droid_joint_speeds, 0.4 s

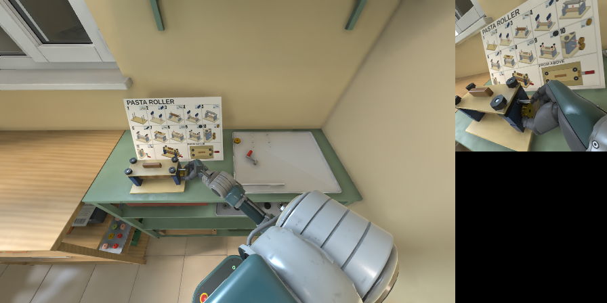R joints -13 16 -5 120 10 -41 73, 503 -124 49, 52 66 -54, 78 -62 0, 15, tips 15 26 124, 16 68 125, 6 45 64, -10 42 57, -22 41 52. Torso joints 722. Base. Head -39 50. Camera 111 -51 619, 50 -40 -77, -63 -78 0

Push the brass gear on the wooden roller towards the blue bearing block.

[0.00, 0.00, 0.00, 0.00, 0.00, 0.00, 0.00, 0.85, -0.002, -0.016, 0.003, -0.002, 0.016, 0.003, 0.000, 0.000, 0.000, 0.000, 0.000, 0.000, 0.000, 0.000, 0.000, 0.000, 0.000, 0.000, 0.000, 0.00, 0.00]
